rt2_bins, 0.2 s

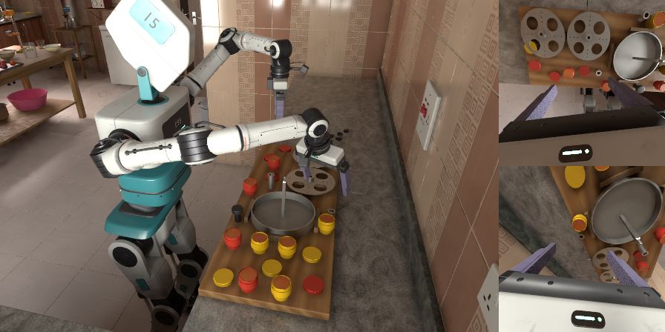R 647 -49 211, 18 36 -92, -89 46 0, 128. L 445 232 282, 0 0 -100, 22 -98 0, 128. Base. Camera 652 -1007 832, -22 83 -51, 97 24 -1

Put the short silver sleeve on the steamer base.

0 133 136 111 124 129 120 80 147 152 106 127 129 139 80 128 128 128
